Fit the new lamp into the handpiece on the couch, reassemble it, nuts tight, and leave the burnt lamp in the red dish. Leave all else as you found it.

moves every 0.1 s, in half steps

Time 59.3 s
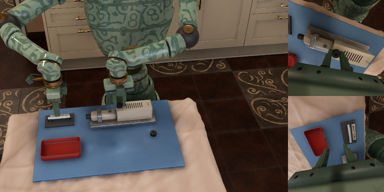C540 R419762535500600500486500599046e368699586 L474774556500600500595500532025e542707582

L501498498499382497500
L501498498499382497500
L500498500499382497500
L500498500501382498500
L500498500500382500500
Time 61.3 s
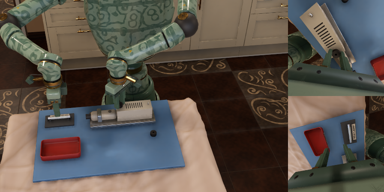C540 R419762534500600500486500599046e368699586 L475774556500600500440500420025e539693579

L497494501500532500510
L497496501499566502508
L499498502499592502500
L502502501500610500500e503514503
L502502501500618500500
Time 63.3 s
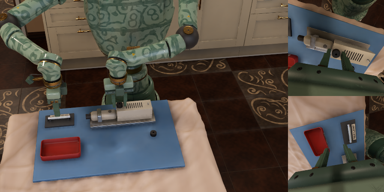C540 R419762535500600500486500599046e368699586 L474774556500600500600500506033e542709583

L500498500499618502500
L499498502499616502500
L501500503500618500500
L502500501500616500500
L500500500499602502500
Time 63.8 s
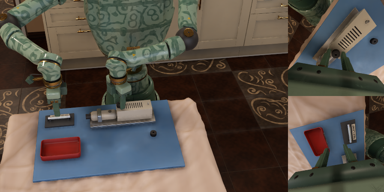C540 R419762535500600500486500599046e368699586 L474774556500600500559500419033e542712584

L500498500499576502486
L499500502500514500500
L500500500500454500500
L500500500500412500500
L500500500501390498494
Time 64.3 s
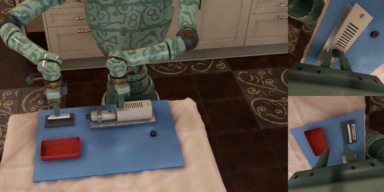C540 R419762535500600500486500599046e368699586 L474774556500600500553500415024e542712584

L500500500501382498500
L500498500498382499500
L500498500498382499500
L500498500500382500500
L500498500500382500500
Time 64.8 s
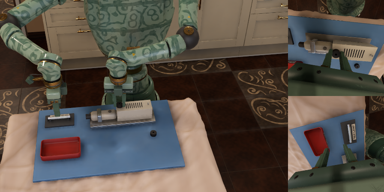C540 R419762535500600500486500599046e368699586 L474774556500600500600500498023e542709583

L500498500499380497500
L500498500501382498500
L500498500501382498500
L500498500501382498500
L500498500501384498500
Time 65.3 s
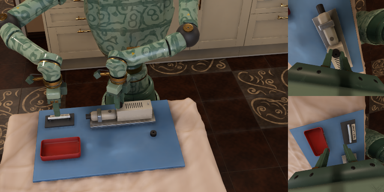C540 R419762535500600500486500599046e368699586 L474774556500600500534500594023e542706582

L500498500501382498500
L500498500501382498500e496476494
L500498500501382498500
L500498500500382500500
L500498500500382500500
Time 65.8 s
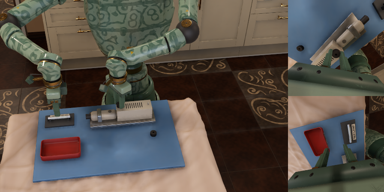C540 R419762535500600500486500599046e368699586 L474774556500600500430500572023e541700580

L500496500500382500500
L499496502500382500500
L499496502500382500500
L499496502500384500500
L497496501500386500500
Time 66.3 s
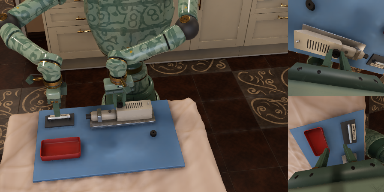C540 R419762534500600500486500599046e368699586 L475774556500600500405500469023e540695579

L497494501500400500500
L497492501500420500500
L497490501500452500500
hold
hold
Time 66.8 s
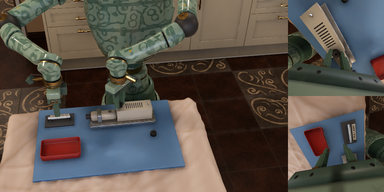C540 R419762534500600500486500599046e368699586 L475774556500600500440500420023e539692578

hold
L497494501500532500510
L497496501500566500500
L497496501500588500500
L502500501500602500500
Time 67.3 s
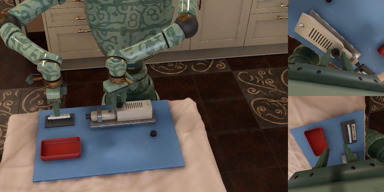C540 R419762535500600500486500599046e368699586 L474773556500600500413500451033e540694579

L502502501500608500500
L502500501500608500500
L502500501500606500500
L500500500500606500500
L500500500500608500500e501510503
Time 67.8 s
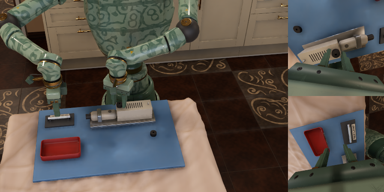C540 R419762535500600500486500599046e368699586 L474773556500600500413500549033e541700580

L502500501500608500500
L501500503500608500500
L499500502500608500500
L500498500499606502500
L500500500500608500500
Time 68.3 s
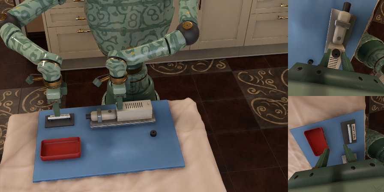C540 R419762535500600500486500599046e368699586 L474773556500600500497500600033e542704581

L500500500500606500500
L499500502500606500500
L501498503499608502500
L502498501499606502500
L500500500500608500500
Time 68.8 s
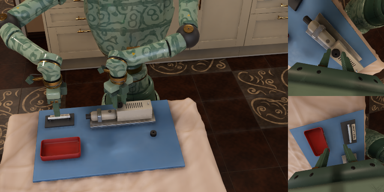C540 R419762535500600500486500599046e368699586 L474773556500600500583500556033e542707582

L500500500500608500500
L500498500500606500500
L501500503499604502500
L499500502499594502500
L500500500500574500485
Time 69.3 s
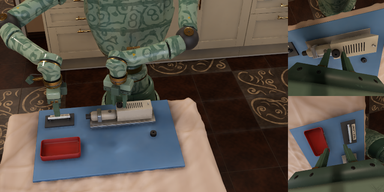C540 R419762535500600500486500599046e368699586 L474773556500600500592500462033e542711584

L500500500500514500500
L502498501498454499500e502488494
L502498501498418499500
L500498500500398500500
L500498500500392500500
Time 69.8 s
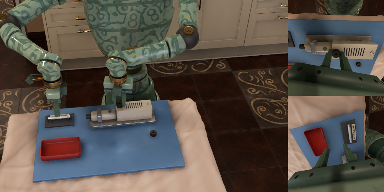C540 R419762535500600500486500599046e368699586 L474773556500600500600500502025e542709583

L500498500500394500500
L500498500500392500500
L500498500501392498500
L500498500501392498500
L500498500500392500500
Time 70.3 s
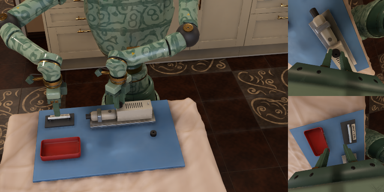C540 R419762535500600500486500599046e368699586 L474773556500600500550500586025e542706582

L500498500500394500500
L500498500501394498500
L500498500501394498500
L500498500500392500500
L500498500500392500500
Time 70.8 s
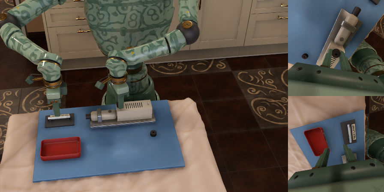C540 R419762535500600500486500599046e368699586 L474773556500600500453500588025e542702580

L500496500500392500500
L498496499500392500500
L498496499500392500500
L498496499500392500500
L498496499500394500500
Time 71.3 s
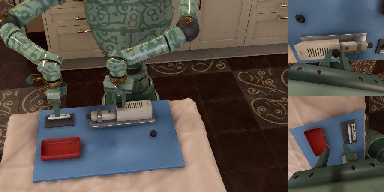C540 R419762535500600500486500599046e368699586 L475773556500600500400500506025e541698579

L498496499500394500500
L500498500500394500500
L500496500500404500500
L497494501500422500500
L499494502500454500500
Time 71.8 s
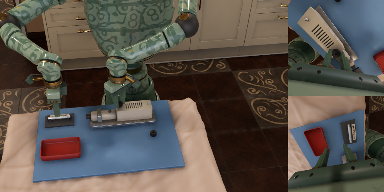C540 R419762535500600500486500599046e368699586 L475773556500600500429500429025e540693578

L499496502
hold
hold
L501484496500508500500
L507472488500516500500
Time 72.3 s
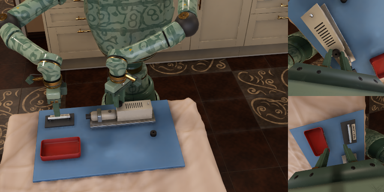C540 R419762535500600500486500599046e368699586 L474771556500600500437500422025e540692578

L521478465500524500500
L535490440500530500500
L544498420500532500500
L547504413498534499500
L540522425498536499500
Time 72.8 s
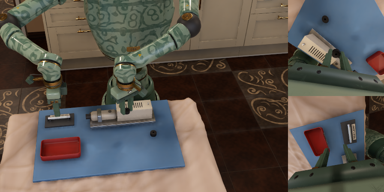C540 R419762534500600500486500599046e368699586 L484769539500600501418500442025e541694579

L531542445498538499500
L519562471498536499500
L508574490497536501500
L501572498497534501500
L500562500498532499500
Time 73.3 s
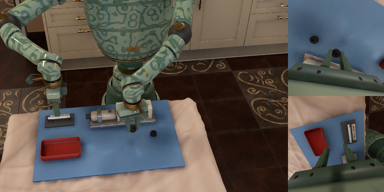C540 R419762535500600500486500599046e368699586 L488785531500600500404500473025e533706583

L499544502498526499500
L497530501498520499500
L499514502
L499502502500504500500
hold
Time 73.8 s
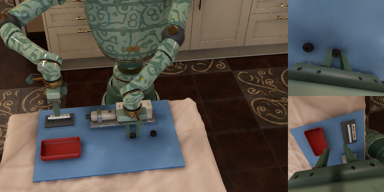C540 R419762535500600500486500599046e368699586 L488792531500600500401500488025e528710585

hold
L500502500500498500515
hold
hold
hold
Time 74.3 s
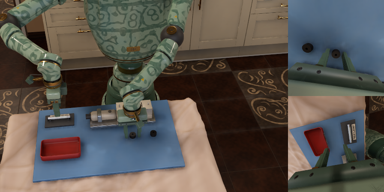C540 R419762535500600500486500599046e368699586 L488792531500600500401500488040e527710585

L501494503500502500500
L501480503500508500500
L500464500500518500500e528474487
L498440499499540502500
L499424502500560500538
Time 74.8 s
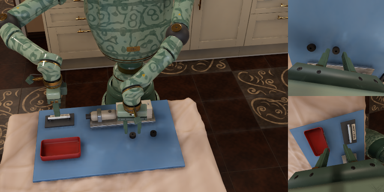C540 R419762534500600500486500599046e368699586 L488784531500600500400500504040e534705582

L500416511500570500500
L500422523500574500500
L502448548500578500500
L503474572502582501500e558484498
L504492582502580501500
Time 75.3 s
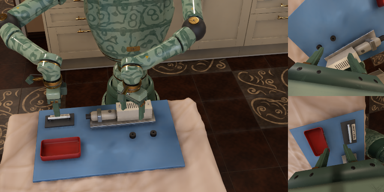C540 R419762535500600500486500599046e368699586 L488769538500600499422501563078e549697579

L502500582501578498500
L502506571501574498500
L503510556502566501500
L501516537502546501500
L500518517501526498500
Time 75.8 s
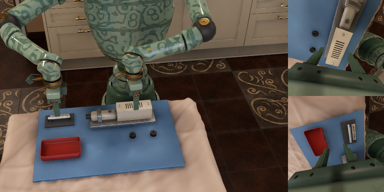C540 R419762535500600500486500599046e368698586 L489770557500600499482501598078e557700581

L500512506501512498500
hold
hold
hold
L501520503
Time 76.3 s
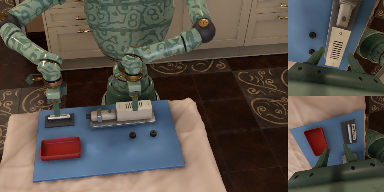C540 R419762535500600500486500599046e368698586 L489772558500600499487501599078e557701581

L501540503
L499542502
L500532500
L502516501500502500500
hold
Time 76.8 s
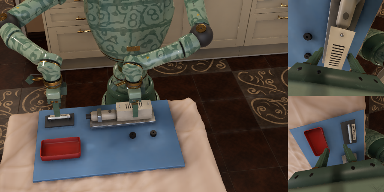C540 R419762535500600500486500599046e368698586 L489781558500600500488500599078e555707583

L500500500
hold
L499498502500500500473
hold
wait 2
L500498500
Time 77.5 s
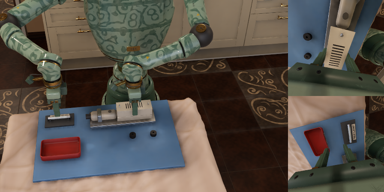C540 R419762535500600500486500599046e368698586 L489781558501600500488500599056e555707583

L500486500
R504500501 L500468500
R519500507 L500448500
R538502514 L502432501
R562506523 L511428498
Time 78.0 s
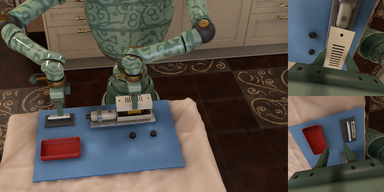C540 R423762536500600500486500599046e370699585 L489770558500600500488500599056e557700581

R581510530 L526438493
R599510537 L557462483
R611510539 L586486474501500503500
R615512540 L603498470
R614512542 L611500466
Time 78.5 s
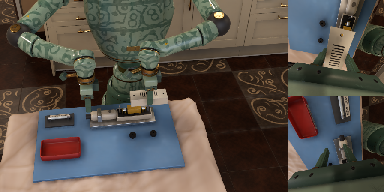C540 R450765546500600500486500599046e384704575 L507762552499600500488500599056e572694584

R613512542 L601500469
R611512541 L589502473
R599512537499502497500 L574502478
R590512533 L560500482
R573514523500500500500 L541500487
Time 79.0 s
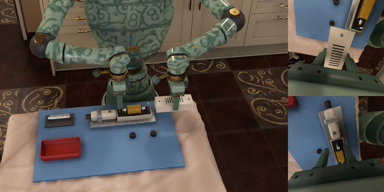C540 R479769556500600500487500599046e407709567 L530762545499600500488499599056e586694591

R558516515500500500500 L529500491
R543514510 L514498497
R528510506
R512506502 L499498502
hold
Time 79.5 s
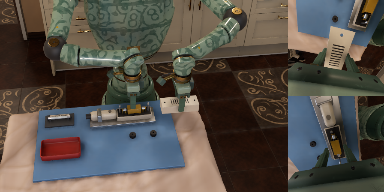C540 R489773558500600500487500599046e417712566 L534762544500600500488500599056e587694592

hold
R499498502
R501502503500500500496
R506518502
R509534503500498500500
R508536503
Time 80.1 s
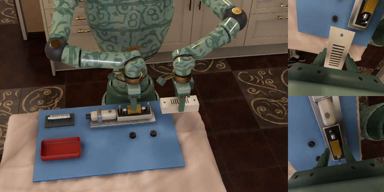C540 R490777559500600500487500599042e419714567 L534763544500600500488500599056e587695592

R504530501500498500500
R499518502
hold
hold
hold
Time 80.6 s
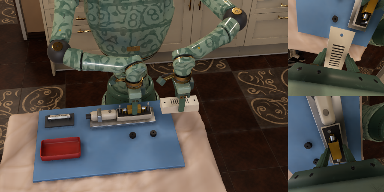C540 R491781559500600500486500599042e420717568 L534763544500600500488500599056e587695592

R500498500500500500481
hold
hold
hold
R499500502500500500495
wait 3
R499482502
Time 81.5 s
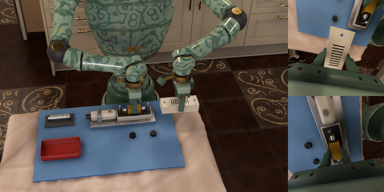C540 R491780559500600500486500599028e420716568 L534763544500600500488500599056e587695592

R500462500
R497442497
R490436488
R470452461e473476492
R450474434
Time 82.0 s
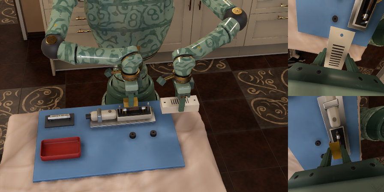C540 R488768554500600500486500599028e416709565 L534763544500600500488500599056e587695592

R435490416
R428498407
R432512413
R443528428
R462554454
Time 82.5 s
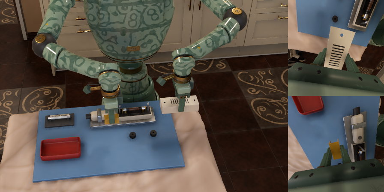C540 R470770532500600501486499599028e407709566 L534762544500600500488500599056e587695592

R480574478
R494576493
R500566500
R503550503
R501534503
